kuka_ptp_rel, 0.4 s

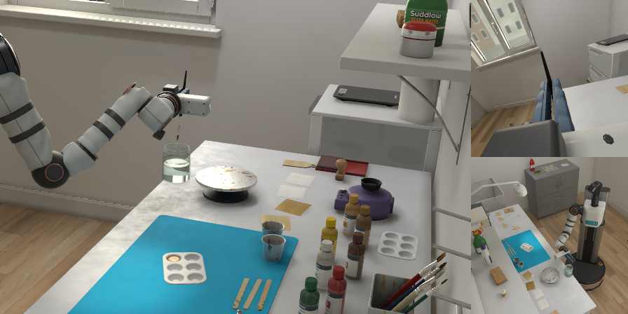R joints 17 12 113 71 -54 -40, 562 -82 233, 67 74 2, 74 -67 0, 7. Torso joints 691. Camera -190 -1655 694, 48 81 -34, 87 -49 5

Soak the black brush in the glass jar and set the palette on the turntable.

PTP_REL {A1 -5.40, A2 2.45, A3 -5.32, A4 10.46, A5 4.93, A6 -13.05}
GRIP(0.3)
